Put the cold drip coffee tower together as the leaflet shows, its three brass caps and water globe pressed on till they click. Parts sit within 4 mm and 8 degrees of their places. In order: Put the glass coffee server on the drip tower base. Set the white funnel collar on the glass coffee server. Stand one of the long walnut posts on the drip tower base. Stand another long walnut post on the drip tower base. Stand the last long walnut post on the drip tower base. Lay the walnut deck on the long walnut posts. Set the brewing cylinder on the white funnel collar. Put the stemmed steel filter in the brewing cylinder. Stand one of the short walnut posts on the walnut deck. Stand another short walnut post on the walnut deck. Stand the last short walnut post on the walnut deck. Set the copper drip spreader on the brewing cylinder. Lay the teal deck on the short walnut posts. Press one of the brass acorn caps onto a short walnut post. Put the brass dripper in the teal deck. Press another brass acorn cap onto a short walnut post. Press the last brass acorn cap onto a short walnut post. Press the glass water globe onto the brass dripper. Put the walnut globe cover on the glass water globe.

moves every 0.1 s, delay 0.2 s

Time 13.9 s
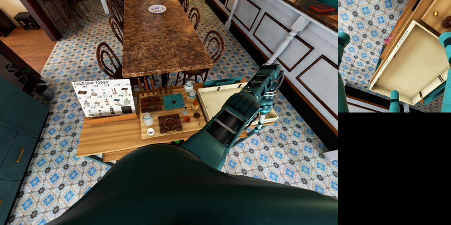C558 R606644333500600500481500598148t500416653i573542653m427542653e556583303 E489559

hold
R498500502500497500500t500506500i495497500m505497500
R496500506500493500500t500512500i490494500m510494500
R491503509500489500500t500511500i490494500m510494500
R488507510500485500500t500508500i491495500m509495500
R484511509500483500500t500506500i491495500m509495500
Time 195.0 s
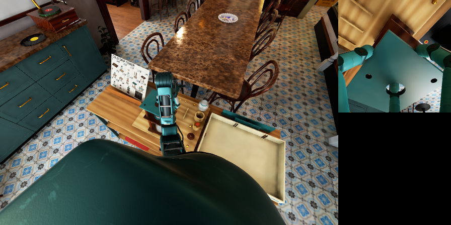C558 R501644355498600500468499405078t500454652i540523652m458524652e502631291 E538559

R500507500i460484485m541475482
R500504500i461484485m541475482
Ri461484485m541475482
Ri461484485m541475482
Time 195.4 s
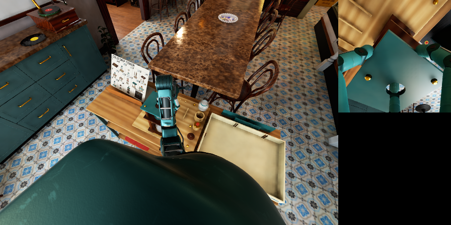C558 R501648355499600500468499405078t500454652i540523652m458524652e502632289 E538559

Ri461484485m541475482
R500500499t500520495i473488493m528483491
Rt500505499i493497499m507496499
Rt500499500i501500500m499500500
Rt500499500
Rt500499500i501501500m499501500
Rt500498500i502501500m499501500
Rt500493500i506503500m495503500
Rt500493500m495503500
R500500500t500496500m497502500
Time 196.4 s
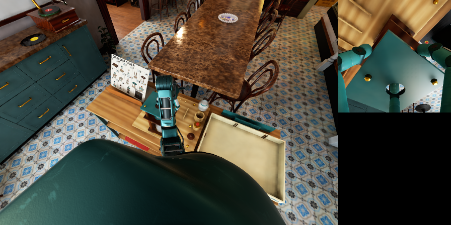C558 R501648355498600500468499405084t500451652i543525652m455526652e502632288 E538559

Rm500500501
Rm501499500
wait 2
R500488500
R503477500t500503501i497498501m502499500
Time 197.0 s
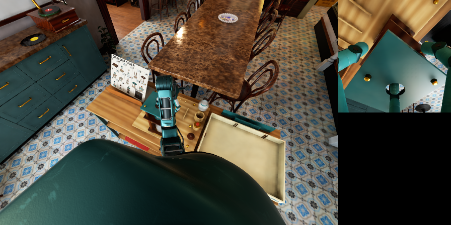C558 R501648355498600500468499405094t500445652i548528652m452528652e502632288 E538559

R517474501500504500500t500509500i492495500m507496500
R534480501500509500500t500512500i489494500m510494500
R548488502500512500500t500512500i490494500m510494500
R554497501500513500500t500512500i490494500m510494500
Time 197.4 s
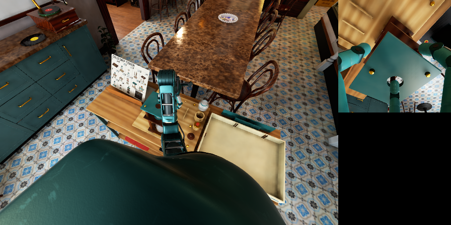C558 R505640355498600500464499407083t500451652i543525652m456525652e503630292 E538559

R555509501500513499500t500512500i490494500m510494500
R552520501500512499500t500512500i490494500m510494500
R543533501500510499500t500512500i490494500m510494500
R532543501500508499500t500505500i492495500m509495500
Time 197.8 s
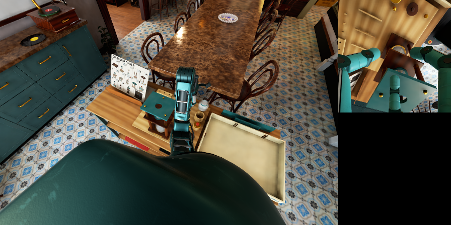C558 R527640356498600500448499415053t500466652i531518652m469518653e512628294 E538559

R522551500500506499500t500504500i496498500m505497500
R515554500t500503499i498499499m503498499
R510556500501502499500t500510497i490494496m510494496
R506557500t500502499i497498499m503498499
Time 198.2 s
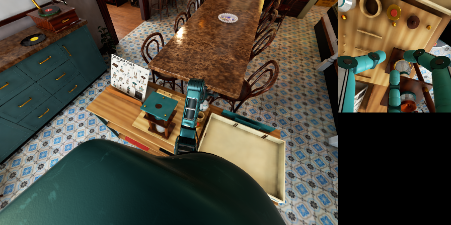C558 R540658356499600499439499421034t500475652i522513652m478513653e517633287 E538559

R503558500t500505498i492495497m508495497
R502558501t500495502i504502502m496502502
R501558500
R500557500
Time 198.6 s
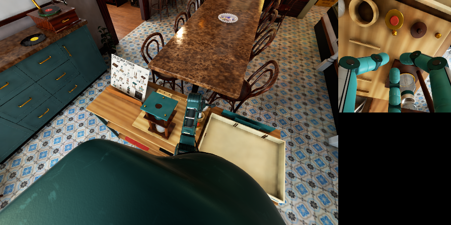C558 R542682356499600500438499422019t500481650i515509650m485509650e517637280 E538559

R499554500
R499549500
R499538501
R499527501
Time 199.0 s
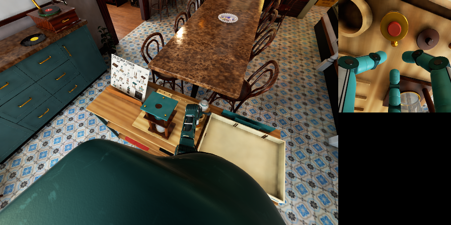C558 R543705356499600500438499422030t500476652i520512652m480512652e517637279 E538559

R499514500
hold
R500500500500500499500
hold
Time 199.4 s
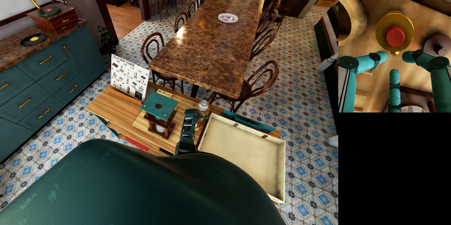C558 R543715356499600500438500422030t500476652i520512652m480512652e517636281 E538559

hold
R500508500500499500500
R500515500
R500519500500499500500
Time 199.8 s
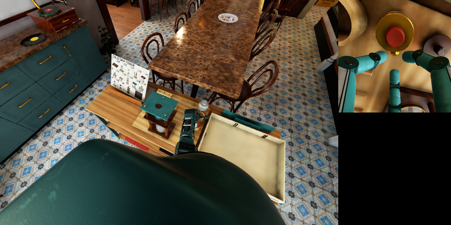C558 R543715356500600500438500421030t500476652i520512652m480512652e517636282 E538559

R500519500
R500517500
R500512500
R500507500
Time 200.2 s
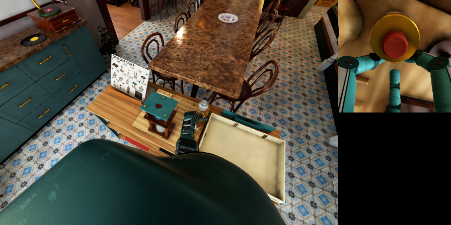C558 R543723356500600500439500421030t500476652i520512652m480512652e518634285 E538559

hold
hold
Rt500503500i498499500m502499500
Rt500508500i494496500m507496500
Rt500511500i490494500m510494500
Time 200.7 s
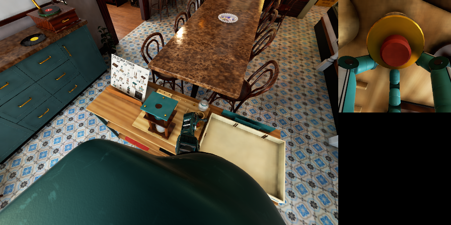C558 R543725356500600500439500421030t500476652i520512652m480512652e519632288 E538559

Rt500506498i492496497m508495497
Rt500501500i499500500m501500500
Rt500510495i488493493m512493493
Rt500520489i477487484m524486484
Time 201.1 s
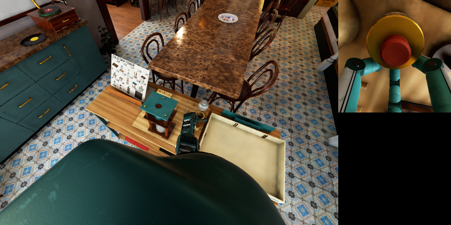C558 R543725356500600500439500421015t500484653i514508653m486508653e519632288 E538559

Rt500526484i469482476m531482475
Ri470483477m530482476
Rt500524485i471483478
hold
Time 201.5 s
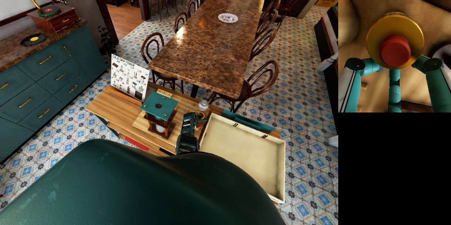C558 R543725356500600500439500421012t500486651i513507651m488507652e519632288 E538559

hold
R500488500
R500476500
R498468499
R497463499500499500500
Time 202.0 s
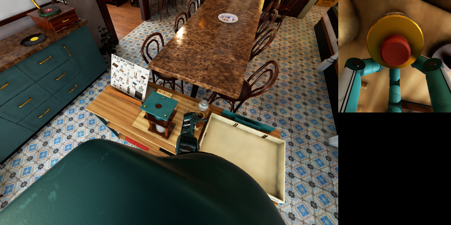C558 R543724356500600500439500421012t500486651i513507651m488507652e519633287 E538559

R496456499
R496449499
R496446498
R495445497500500501500
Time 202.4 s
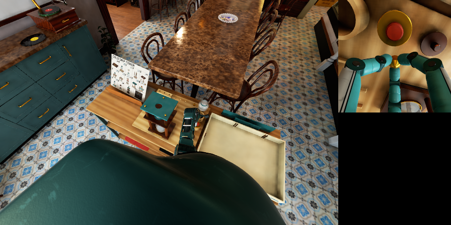C558 R542708356500600501440501420012t500486651i513507651m488507651e516638279 E538559

R494445496
R492445495
R489445494500499500500
R486446494
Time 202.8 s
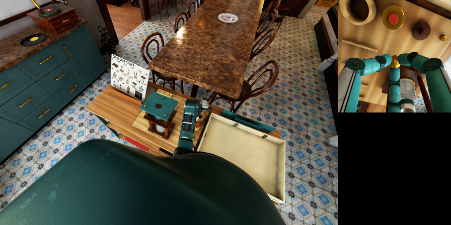C558 R539686355500600501440501420012t500486651i513507651m488507652e515639276 E538559

R482448493499499501500
R478449493499499501500
R472453492500498501500
R467456492500497500500
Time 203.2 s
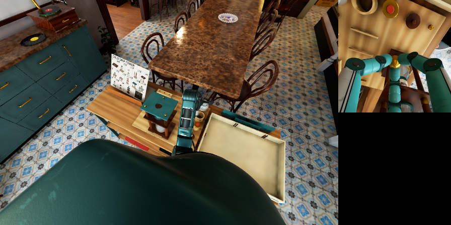C558 R534663352500600502441501419012t500486651i513507651m488507652e514637279 E538559

R461462492499496500500
R456467493499495500500
R451474495500494500500
R448481496500494500500
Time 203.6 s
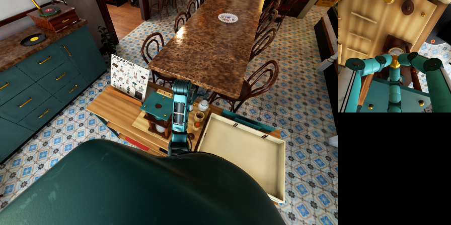C558 R520645348500600502445502417012t500486651i513507651m488507652e509635285 E538559

R446488498499494500500
R444493500499493500500
R444497503499493500500
R445500505499494500500
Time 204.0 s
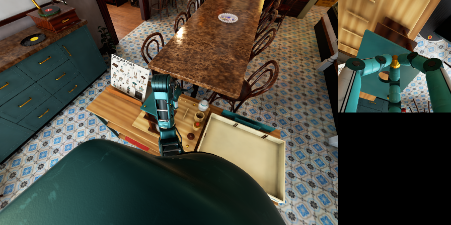C558 R499637346500600502452502412012t500486651i513507651m488507652e499632289 E538559

R449502507499494500500
R455503507499495500500
R465503507499496501500
R475503506
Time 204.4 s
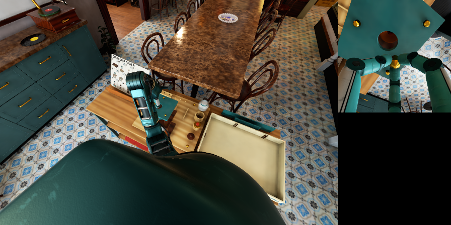C558 R477637348501600501461501408012t500486651i513507651m488507652e487628290 E538559

R487501504500499501500
R496500501
hold
hold
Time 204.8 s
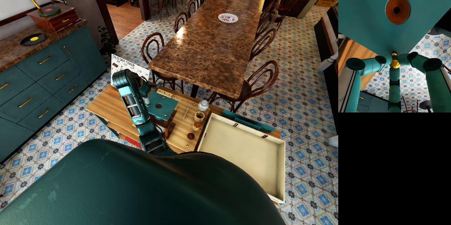C558 R466638350500600500464500407012t500486651i513507651m488507652e482625291 E538559

R500500500
R500501500
R500506500502500500500
R501511500503500500500
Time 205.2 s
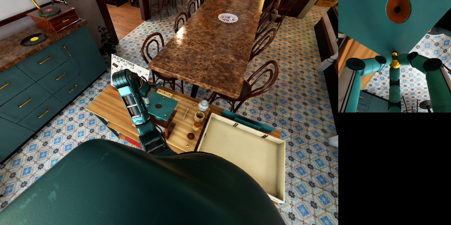C558 R465638350500600500464500407012t500486651i513507651m488507652e482625291 E538559

R501511499
R500509500501500500500
R500508500
R500507500
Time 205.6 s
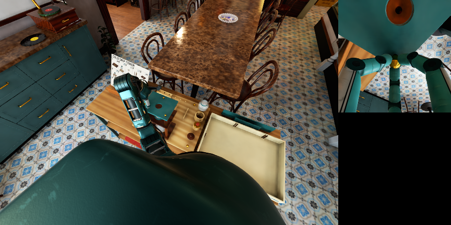C558 R466641350500600503464502407012t500486651i513507651m488507652e483628289 E538559

hold
R500501500
hold
hold
R500504500t500526483i468482475m533481472
